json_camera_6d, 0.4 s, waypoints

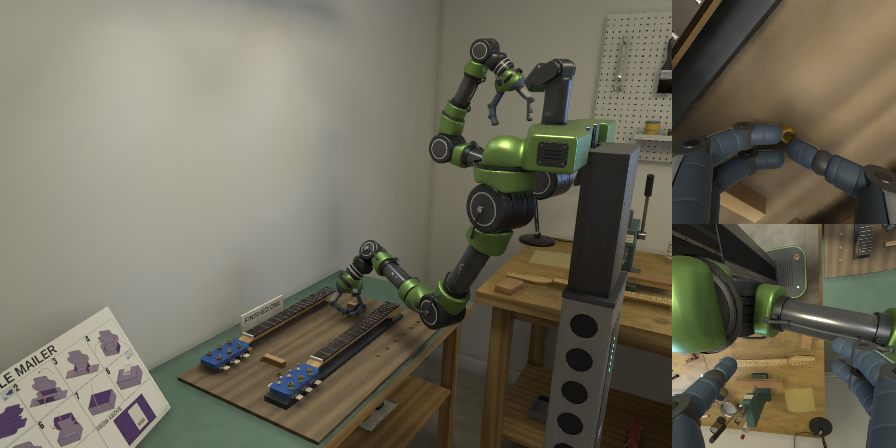R 556 -334 1671, 11 98 14, -82 1 58, 90, tips 0 -54 146, 12 53 147, -12 53 147. L 37 310 1796, -8 96 26, -99 -5 -12, 2, tips 0 11 128, 12 -10 131, -12 -6 130. Base. Camera 1672, 1 -96 -27
{"right": {"position": [0.556, -0.334, 1.671], "rotation": [-0.569, 0.176, -0.804, -0.815, 0.011, 0.579], "gripper": 0.090, "thumb": [0.000, -0.054, 0.146], "index": [0.012, 0.053, 0.147], "middle": [-0.012, 0.053, 0.147]}, "left": {"position": [0.037, 0.310, 1.796], "rotation": [0.105, 0.271, -0.957, -0.991, -0.045, -0.122], "gripper": 0.002, "thumb": [0.000, 0.011, 0.128], "index": [0.012, -0.010, 0.131], "middle": [-0.012, -0.006, 0.130]}, "base": [0.000, 0.000, 0.000]}

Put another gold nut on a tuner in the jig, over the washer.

{"right": {"position": [0.556, -0.334, 1.670], "rotation": [-0.569, 0.176, -0.804, -0.815, 0.011, 0.579], "gripper": 0.090, "thumb": [0.000, -0.054, 0.146], "index": [0.012, 0.053, 0.147], "middle": [-0.012, 0.053, 0.147]}, "left": {"position": [-0.016, 0.325, 1.652], "rotation": [0.140, 0.271, -0.952, -0.987, -0.033, -0.155], "gripper": 0.001, "thumb": [0.000, 0.010, 0.128], "index": [0.012, -0.007, 0.129], "middle": [-0.012, -0.007, 0.130]}, "base": [0.000, 0.000, 0.000]}
